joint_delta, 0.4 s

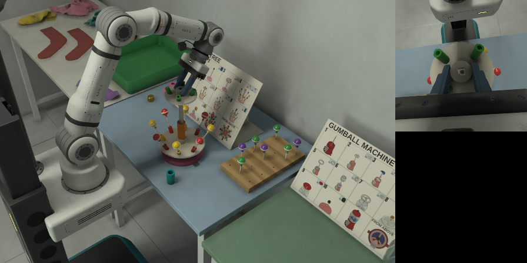R joints 3 22 93 1 100 0, 467 -19 306, -58 4 -81, 6 100 1, 35. Torso joints 469. Base. Camera -301 -1086 1191, 48 60 -64, 78 -62 0

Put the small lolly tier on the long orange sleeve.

R501515525499461499491
